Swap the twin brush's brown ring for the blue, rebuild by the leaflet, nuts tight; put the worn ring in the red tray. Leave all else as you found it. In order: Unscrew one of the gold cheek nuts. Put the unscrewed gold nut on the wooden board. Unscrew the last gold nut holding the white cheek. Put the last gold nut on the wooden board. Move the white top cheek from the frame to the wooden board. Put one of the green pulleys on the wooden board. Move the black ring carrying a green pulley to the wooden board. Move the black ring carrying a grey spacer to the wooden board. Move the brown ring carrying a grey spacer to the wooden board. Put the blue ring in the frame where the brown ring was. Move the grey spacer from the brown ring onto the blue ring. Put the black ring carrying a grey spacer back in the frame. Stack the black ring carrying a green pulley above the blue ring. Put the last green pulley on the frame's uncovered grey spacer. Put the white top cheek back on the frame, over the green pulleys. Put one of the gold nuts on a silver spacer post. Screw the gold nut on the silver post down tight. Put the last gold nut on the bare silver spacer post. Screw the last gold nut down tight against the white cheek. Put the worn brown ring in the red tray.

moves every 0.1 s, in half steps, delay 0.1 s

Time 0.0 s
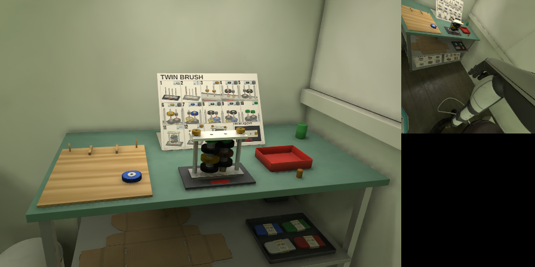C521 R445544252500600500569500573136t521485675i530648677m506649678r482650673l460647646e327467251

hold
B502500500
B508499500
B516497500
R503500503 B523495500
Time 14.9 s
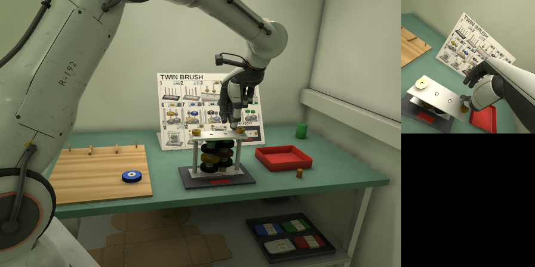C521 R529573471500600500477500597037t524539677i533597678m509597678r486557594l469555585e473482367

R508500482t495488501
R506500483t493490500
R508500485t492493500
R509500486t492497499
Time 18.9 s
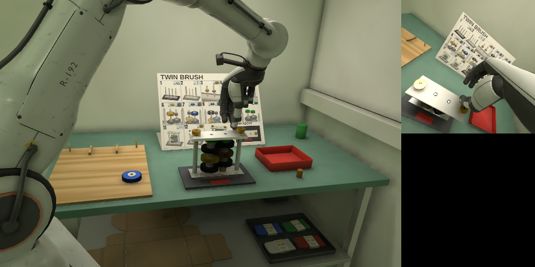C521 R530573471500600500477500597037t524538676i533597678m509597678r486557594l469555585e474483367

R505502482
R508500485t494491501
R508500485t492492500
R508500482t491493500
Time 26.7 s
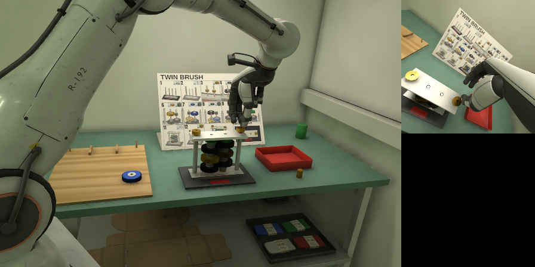C521 R537573472500600500476500597033t521543675i533597678m509597678r486557594l469555585e478486369

R486498502t507494502
R484498501t507493502
R486500500t505491502
R486500500t502491502
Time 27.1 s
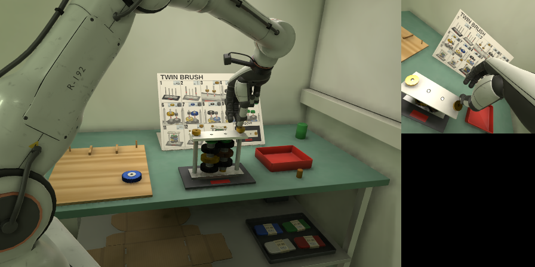C521 R534572473500600500476500597034t525541676i533597678m509597678r486557594l469555585e477486370

R489500500t500490501
R490500495t499491501
R490500490t498491501
R491500487t497491501
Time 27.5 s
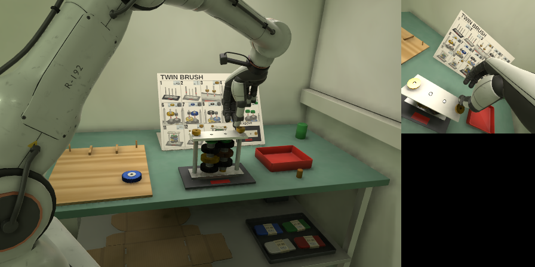C521 R532573473500600500477500597038t526538676i533597678m509597678r486557594l469555585e476485369

R493500487
R493500487t497490501
R493500484t497489501
R495500483t497488502
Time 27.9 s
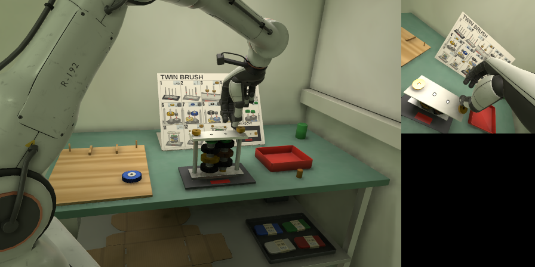C521 R530573472500600500477500597037t523539676i533597678m509597678r486557594l469555585e474483368

R501500483
R505500482t496487502
R506500483t494489501
R508500485t492491500
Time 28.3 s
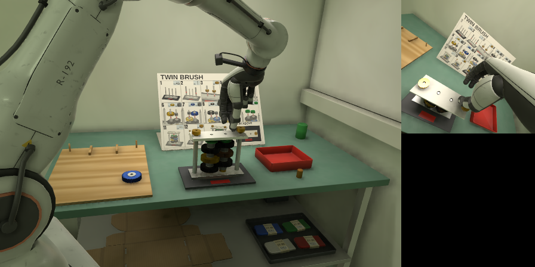C521 R529573469500600500477500597041t526534677i533597678m509597678r486557594l469555585e473482366

R508498485t491493500
R510498485t491496500
R512496486t491499500
R512496489t491503499
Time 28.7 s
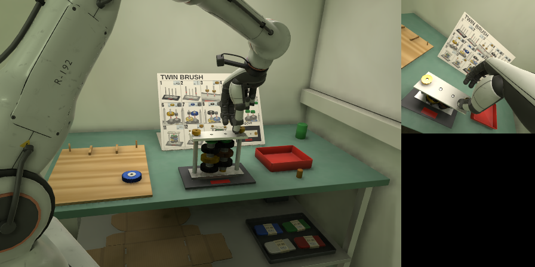C521 R530573466500600500477500597049t523526678i533597678m509597678r486557594l469555585e473481365

R510496490t492506499
R510498493t494508498
R510498496t496510498
R511496498t497511498
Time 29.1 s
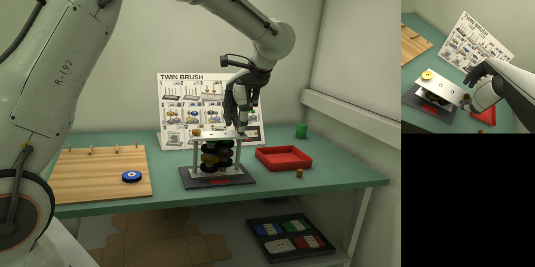C521 R533573464500600500477500597048t518527677i533597678m509597678r486557594l469555585e473481364

R513496499t498511498
R513496502t499512498
R510496505t500512498
R510496505t501513498
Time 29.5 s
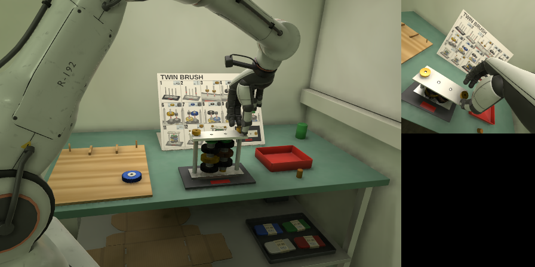C521 R535573464500600500477500597045t518531677i533597678m509597678r486557594l469555585e475482365

R508496503t501513498
R507496499t502513498
R506496497t503511499
R509496497t504509499
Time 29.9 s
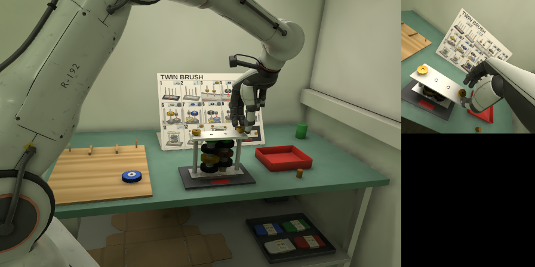C521 R538573464500600500477500597038t518537676i533597678m509597678r486557594l469555585e476483365

R509496497t504507499
R507498496t504504499
R504498496t503502500
Rt503499500
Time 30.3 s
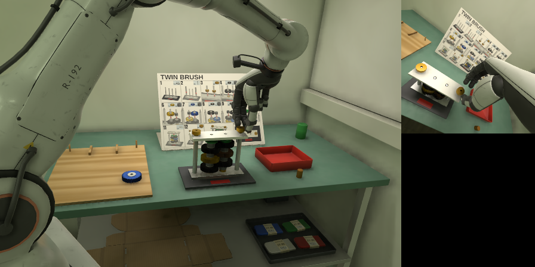C521 R540573464500600500477500597032t521543675i533597678m509597678r486557594l469555585e478484365

Rt502498501
Rt501496501
R499498499500502500500t500498501m500499500
R499500490500524500500t499498500i500498500
R499500482500556500500t499498500
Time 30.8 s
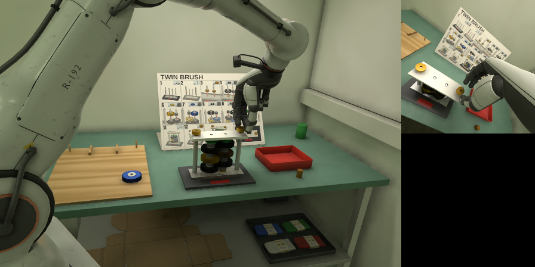C521 R540573464500600500479500598036t523540677i533597678m509596678r486557594l469555585e478484365

R496498479501568499500t499498500
R493496484501562499500
R492498488500556497500
R493498490500550497500
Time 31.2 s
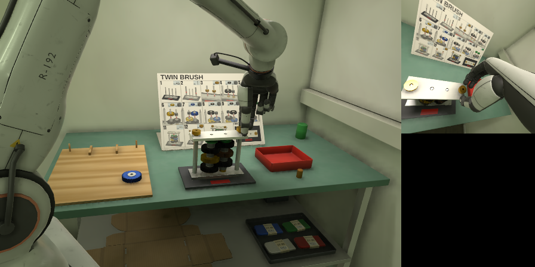C521 R539573460499600500526500597036t522538676i533595678m509596678r486557594l469555585e468477358

R492496494500544497500
R493496496499540499500
R493496498499538499500
R493496498497538497500
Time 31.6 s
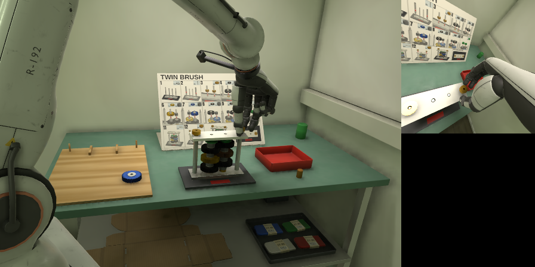C521 R538573459498600500556501583036t522538676i533595678m509596678r486557594l469555585e461473355

R493496498497538497500
R492498500500540497500
R493498501500540497500
R493496501499540499500
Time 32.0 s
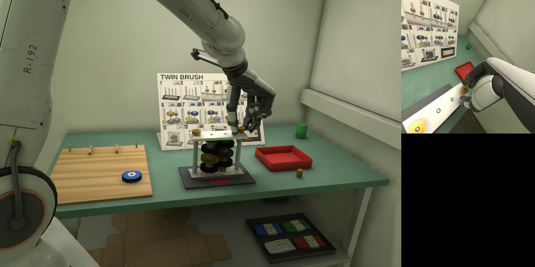C521 R536573459499600500578500562036t522538676i533595678m509596678r486557594l469555585e457473355

R494496503499548499500
R496498504499560499500
R497498506499556499500
R498498504497532497500
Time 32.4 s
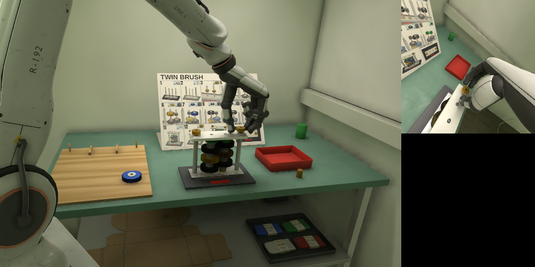C521 R535573460499600501596501527036t522538676i533595678m509596678r486557594l469555585e456474360

hold
hold
hold
Rt500504500i500496500m500496500
R500500497t500509500i500491500m500490500
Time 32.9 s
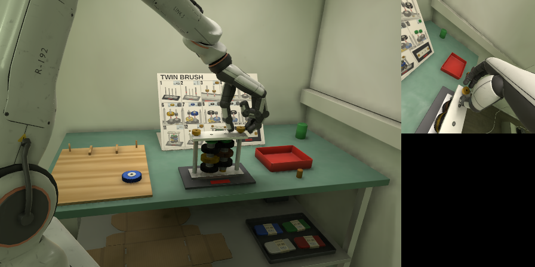C521 R535573460500600500598500519036t522538676i533595678m509596678r486557594l469555585e457475363

Rt500511500i500489500m500488500
Rt500501500i500499500m501500500
Rt500507498i500498499m500498499r500500498l501500498
Rt501514496i499495498m500495497r500500496l501501496
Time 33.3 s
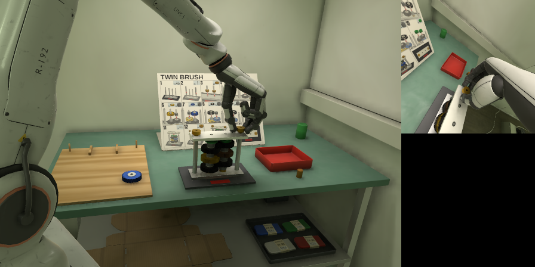C521 R536573460500600500598500519020t522545677i534587678m509587678r486557594l469555585e457475363

Rt501519494i499491497m499491496r500500496
Rr500500496l501501496
R500496497501488501500t501518494i499491497m500492497r500500496l501501497
R500496497500468500500r500501496l501501497
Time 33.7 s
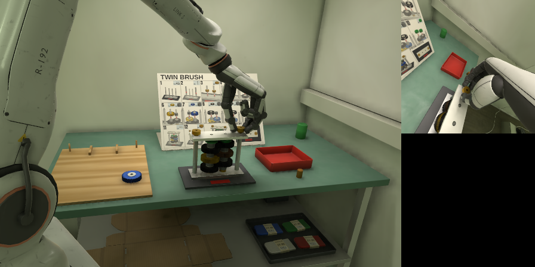C521 R535573460500600500598500519017t522548676i534586677m508587677r486557590l470557581e457475363

R500496497500456500500i498492498r500501496l500501497
R499496496501452501500r500501496l500501497
R500496497501452501500
R500498497503454500500r500501496l500501497
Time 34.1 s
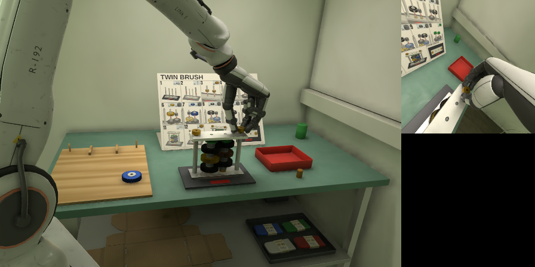C521 R535573460500600499588501547017t522548676i534587677m509587677r486558585l470558576e456473358

R500496497503456500500
R500496497503456500500
R500498497501458501500r499502498l500501498
R500496497501460501500
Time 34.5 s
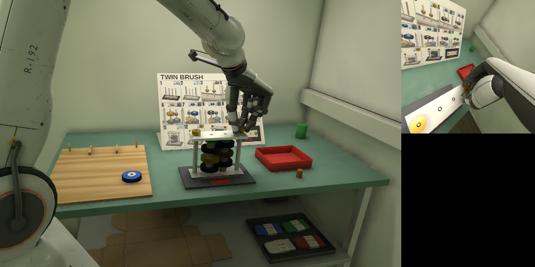C521 R535573460500600499567500574017t522548676i533586678m509587677r486559581l469559574e458473355

R500496497501460501500
R500498497501458501500
R500498497501456501500
R500496497501454501500
